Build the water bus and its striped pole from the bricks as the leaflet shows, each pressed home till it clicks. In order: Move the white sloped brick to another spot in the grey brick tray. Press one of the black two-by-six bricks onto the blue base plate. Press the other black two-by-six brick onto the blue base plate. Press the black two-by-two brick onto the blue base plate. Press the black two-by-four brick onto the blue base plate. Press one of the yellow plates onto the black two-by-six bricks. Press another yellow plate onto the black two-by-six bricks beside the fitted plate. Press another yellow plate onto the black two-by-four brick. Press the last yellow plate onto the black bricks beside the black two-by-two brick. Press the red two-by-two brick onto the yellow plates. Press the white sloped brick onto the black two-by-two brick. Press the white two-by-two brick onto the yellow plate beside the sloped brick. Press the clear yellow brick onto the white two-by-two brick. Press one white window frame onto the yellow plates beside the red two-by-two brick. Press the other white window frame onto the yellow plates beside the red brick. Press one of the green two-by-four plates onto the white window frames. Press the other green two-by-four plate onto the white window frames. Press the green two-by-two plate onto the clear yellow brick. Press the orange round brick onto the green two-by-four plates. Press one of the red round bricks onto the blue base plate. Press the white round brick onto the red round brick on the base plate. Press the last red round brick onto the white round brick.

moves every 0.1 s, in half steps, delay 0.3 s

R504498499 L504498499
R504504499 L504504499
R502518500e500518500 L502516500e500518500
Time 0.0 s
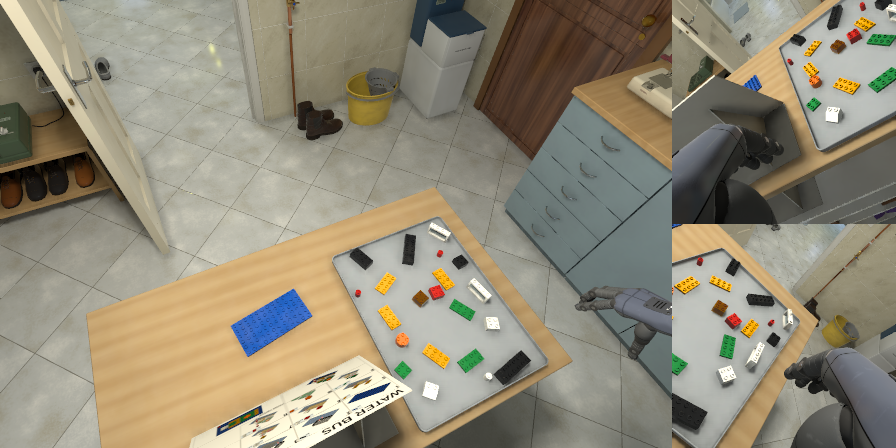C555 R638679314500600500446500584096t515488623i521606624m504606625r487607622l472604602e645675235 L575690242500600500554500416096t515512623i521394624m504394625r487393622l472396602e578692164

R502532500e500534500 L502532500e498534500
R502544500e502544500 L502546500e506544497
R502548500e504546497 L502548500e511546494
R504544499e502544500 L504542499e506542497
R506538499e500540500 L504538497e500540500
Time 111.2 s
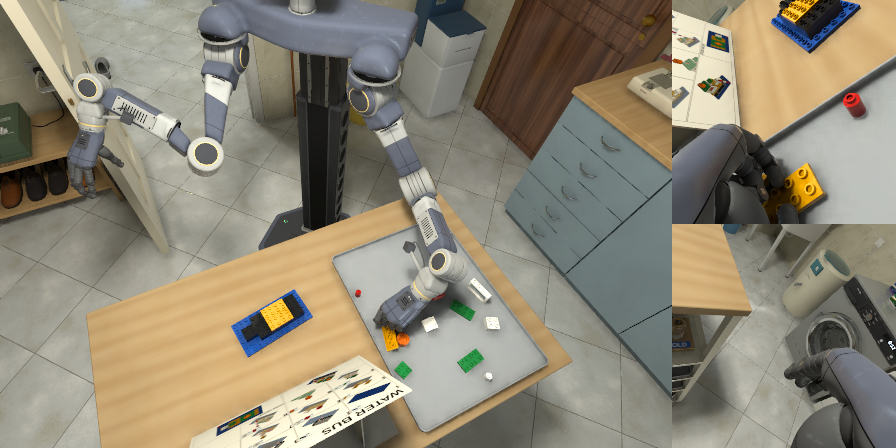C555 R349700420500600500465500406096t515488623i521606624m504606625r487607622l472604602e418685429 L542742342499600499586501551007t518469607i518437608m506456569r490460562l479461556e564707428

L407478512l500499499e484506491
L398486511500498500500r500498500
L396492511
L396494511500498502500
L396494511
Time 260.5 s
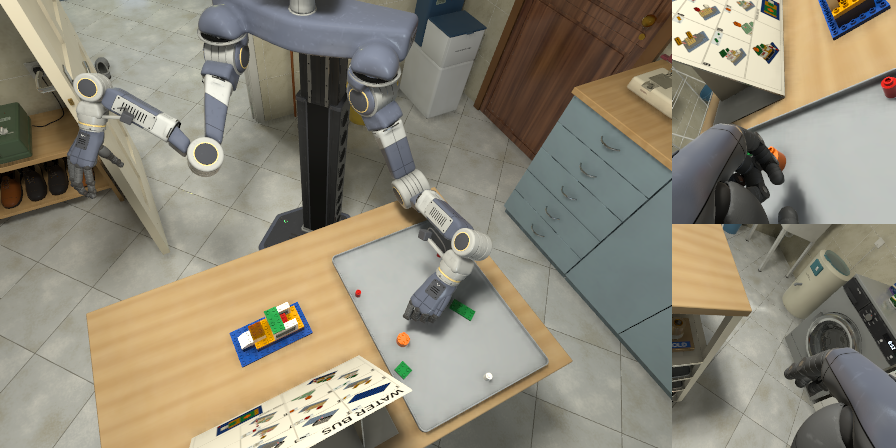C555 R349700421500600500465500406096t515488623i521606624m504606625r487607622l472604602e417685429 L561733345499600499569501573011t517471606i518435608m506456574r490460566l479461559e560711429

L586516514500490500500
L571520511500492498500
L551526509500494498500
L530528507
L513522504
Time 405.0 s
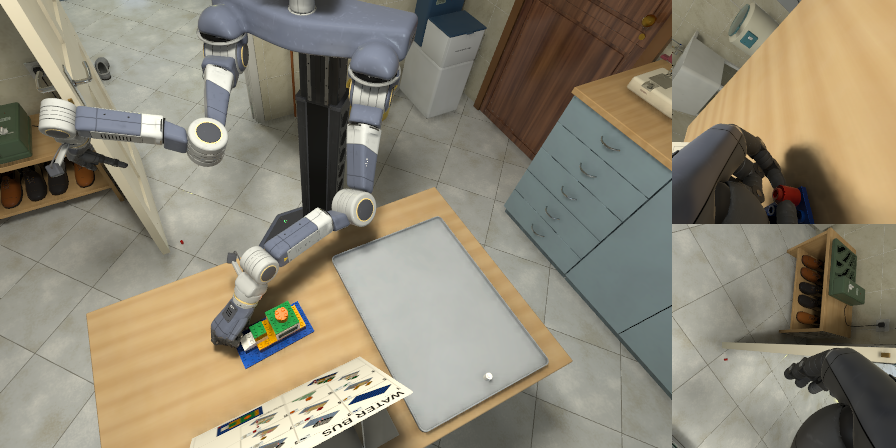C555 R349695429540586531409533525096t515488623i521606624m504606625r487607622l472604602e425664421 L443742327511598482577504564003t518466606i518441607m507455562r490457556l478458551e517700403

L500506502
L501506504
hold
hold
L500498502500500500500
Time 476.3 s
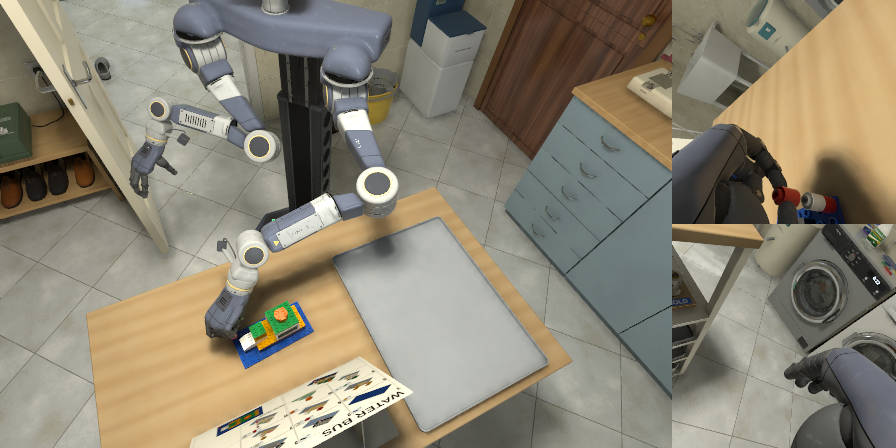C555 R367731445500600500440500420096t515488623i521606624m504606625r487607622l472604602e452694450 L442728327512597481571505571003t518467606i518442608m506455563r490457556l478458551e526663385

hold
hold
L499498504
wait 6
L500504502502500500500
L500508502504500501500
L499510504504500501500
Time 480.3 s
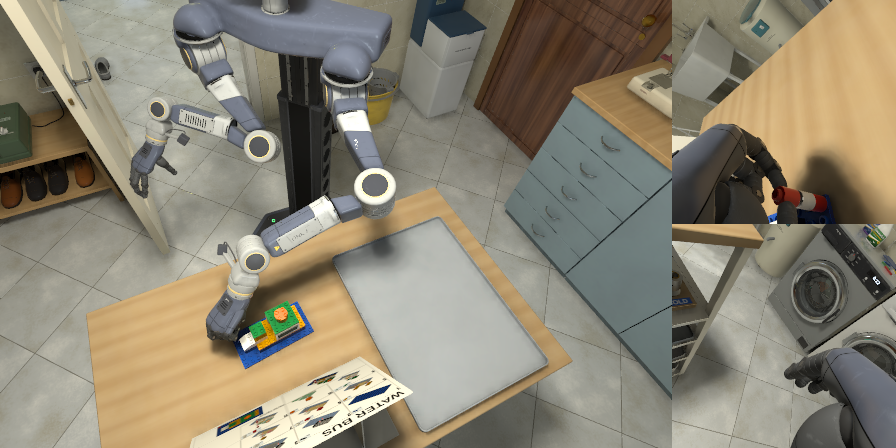C555 R367731445500600500440500420096t515488623i521606624m504606625r487607622l472604602e452694450 L442732328512598484571503571003t518467606i518442608m506455563r490457556l478458551e525664385

L498502502
L498504502
L501506504
L501508504
hold
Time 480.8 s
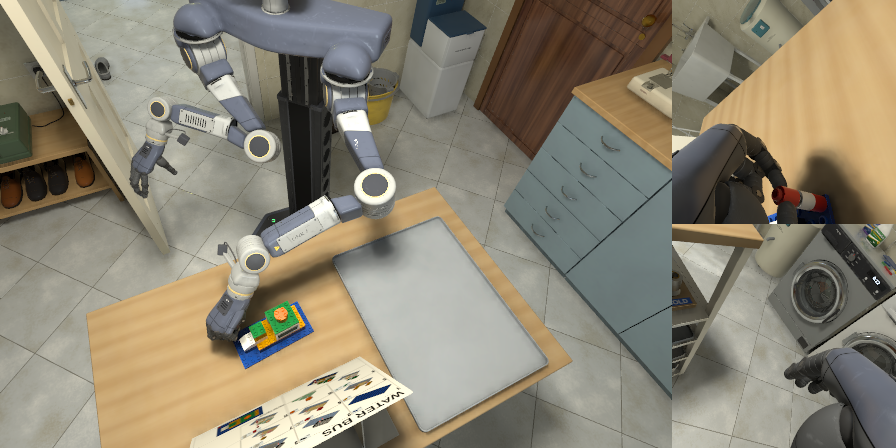C555 R367731445500600500440500420096t515488623i521606624m504606625r487607622l472604602e452694450 L442732328512598484571503571003t518467606i518442608m506455563r490457556l478458551e525664385

hold
L500508502
hold
hold
L500510502
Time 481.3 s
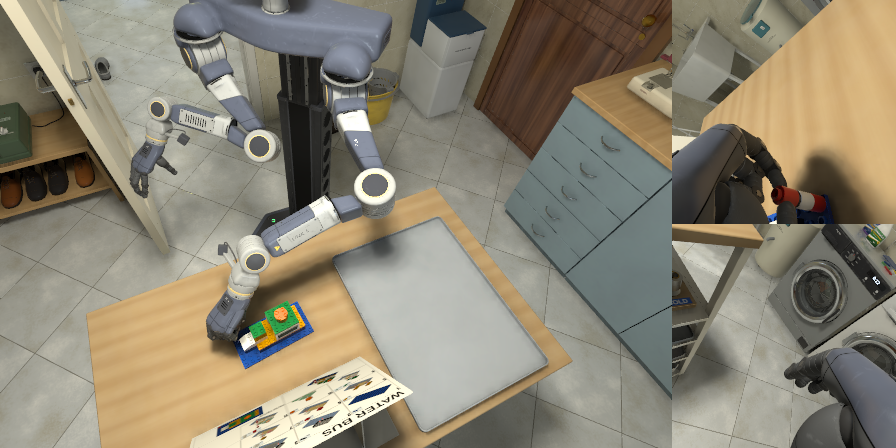C555 R367731445500600500440500420096t515488623i521606624m504606625r487607622l472604602e452694450 L442732328512598484571503571003t517467606i518442608m506455563r490457556l478458551e525665385

hold
hold
hold
L500504502
L500498502
L500494502
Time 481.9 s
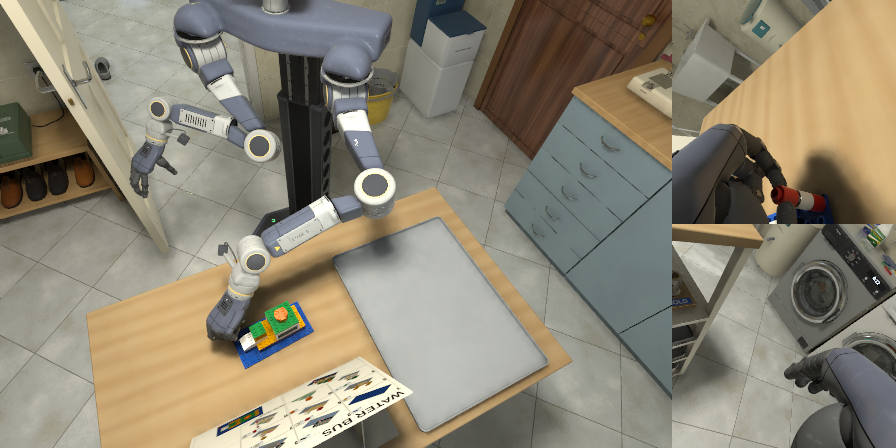C555 R367731445500600500440500420096t515488623i521606624m504606625r487607622l472604602e452694450 L442732328512598484571503571003t517467606i518442608m506455563r490457556l478458551e525665385

L501492504
hold
hold
L498498502
hold
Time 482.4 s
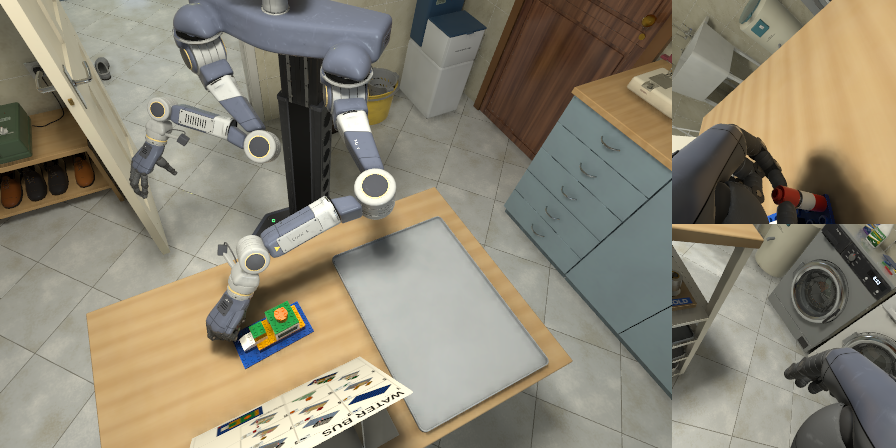C555 R367732445500600500440500420096t515488623i521606624m504606625r487607622l472604602e452694450 L442732328512598484571503571003t517467606i518442608m506455563r490457556l478458551e526664385

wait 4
L500498502
hold
hold
hold
L500498500
hold
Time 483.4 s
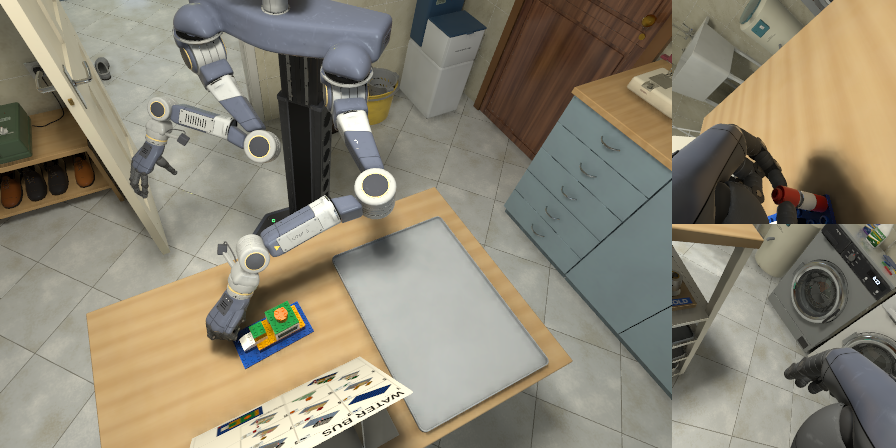C555 R367731445500600500440500420096t515488623i521606624m504606625r487607622l472604602e452694450 L442731328512598484571503571003t517467606i518442608m506455563r490457556l478458551e526664385

L500500502
L500502502
L500502502
L500502502
L501502504
hold
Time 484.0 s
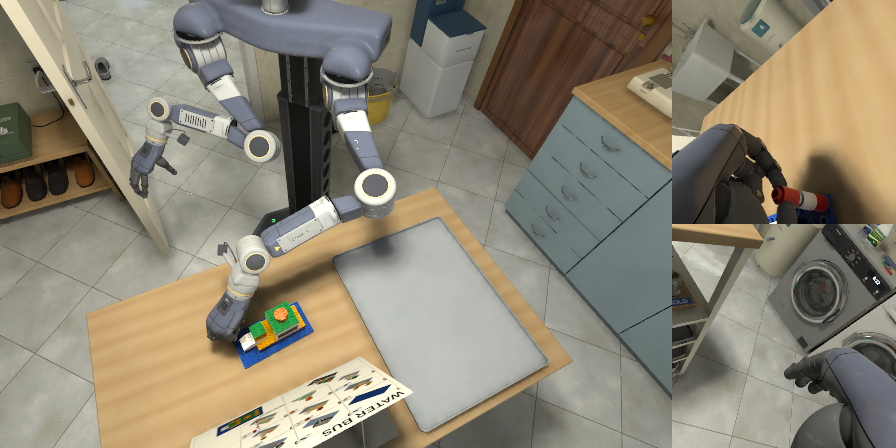C555 R367731445500600500440500420096t515488623i521606624m504606625r487607622l472604602e452694450 L442732327512598484571503571003t517467606i518442608m506455563r490457556l478458551e525664385

L498500502
hold
hold
L500500502
L500502502
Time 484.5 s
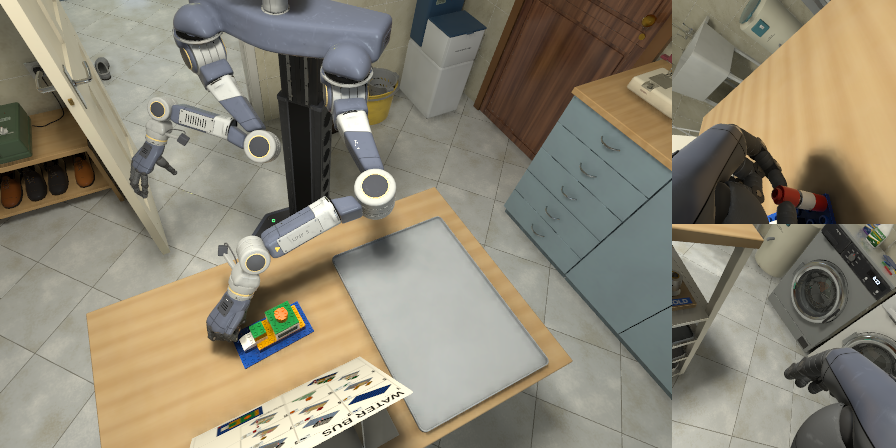C555 R367731445500600500440500420096t515488623i521606624m504606625r487607622l472604602e452694450 L442732327512598484571503571003t517467606i518442608m506455563r490457556l478458551e525665385

L500504502
hold
L498506502
L498508502
hold
hold
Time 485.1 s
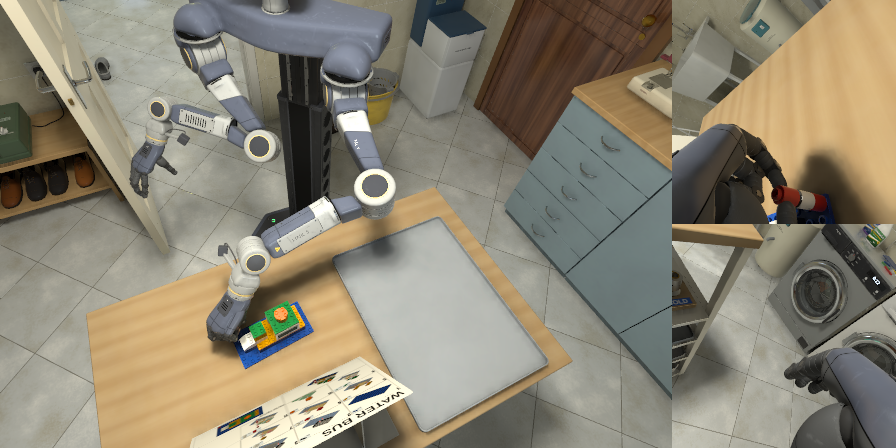C555 R367731445500600500440500420096t515488623i521606624m504606625r487607622l472604602e452694450 L442733327512598484571503571003t517467606i518442608m506455563r490457556l478458551e525665385

L500498502
hold
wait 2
Lt501493497i502510495
Lt500497499i501504498
Lt500501500i500499500
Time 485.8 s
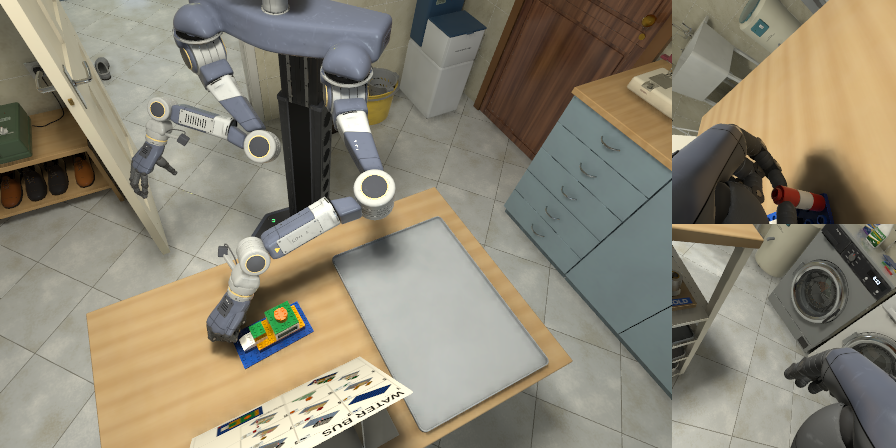C555 R367731445500600500440500420096t515488623i521606624m504606625r487607622l472604602e452694450 L442733327512598484571503571003t518467606i518442608m506455563r490457556l478458551e525665385

L498500502t500502500i500498500
Lt500503500i499497500
Lt500504500i500496500
Lt499511500i499489500m500501504r500502503l501502502
Lt498516503i498483501m500502507r500501503l500501503
Lt497516511i497477513m500502507r500502506l501502506
Lt499519517i498479517m500500506r500501503l500500504
Lt501515513m500500505l500500502
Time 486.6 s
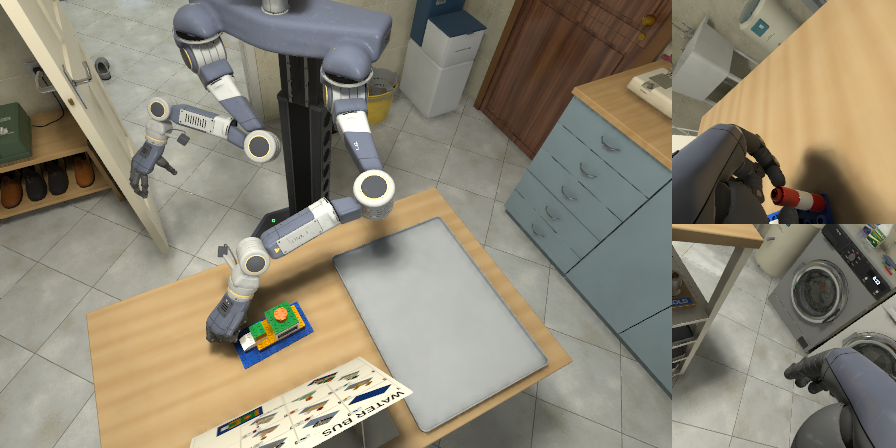C555 R367731445500600500440500420096t515488623i521606624m504606625r487607622l472604602e452694450 L442733327512598484571503571013t517473606i518435608m506455563r490457556l478459551e525665385

Li500494504r500500502l500500502
Lt500503502m500500502
Lt500502501
Li500499500r500500502l500500501
Lt499501500r500500502
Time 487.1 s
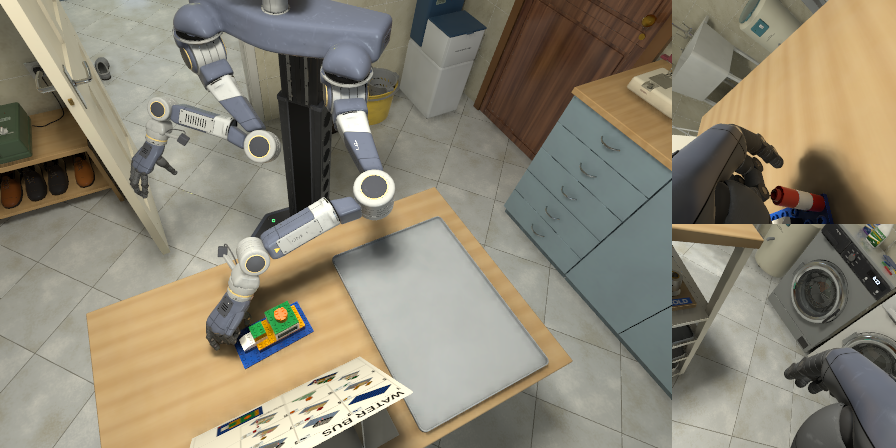C555 R367731445500600500440500420096t515488623i521606624m504606625r487607622l472604602e452694450 L442733327512598484571503571051t516499624i515407625m506457573r490459562l478460557e525665385

hold
L500494502r500501501l501501501
L501490504r500501501
L501476504
L501460504
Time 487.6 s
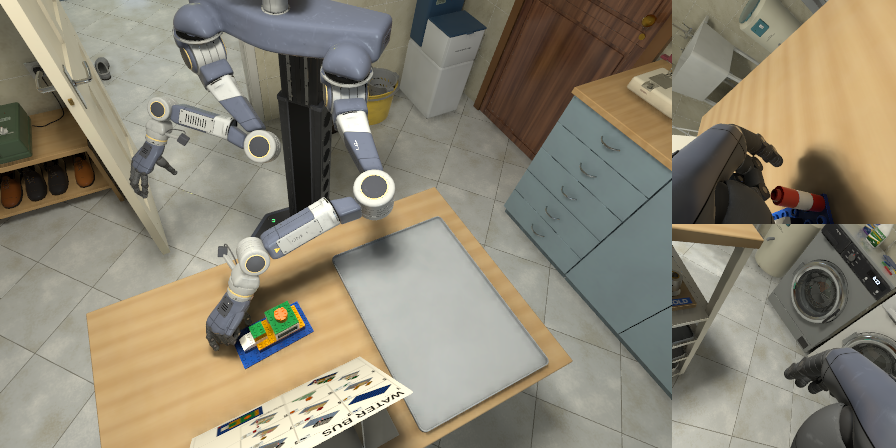C555 R367731445500600500440500420096t515488623i521606624m504606625r487607622l472604602e452694450 L442733327512598484571503571054t515500625i515406625m506457574r490459565l478460559e525665385

L501444506
L504432511e512464498
L513424528e525456501
L521422547e538454507
L529436558
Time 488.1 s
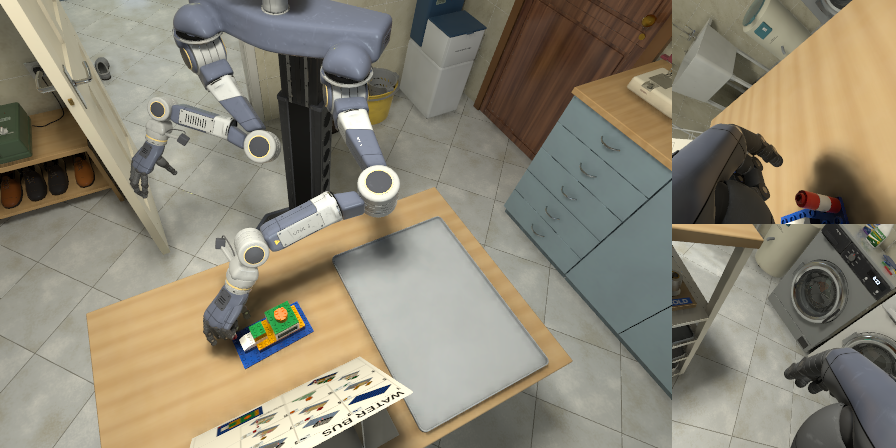C555 R367731445500600500440500420096t515488623i521606624m504606625r487607622l472604602e452694450 L443723328512598484571503571054t515500625i515406625m506457574r490460566l479461560e527662385

L532454563
L527468558
L521478547e527486511
L514486532e518486509
L508490521
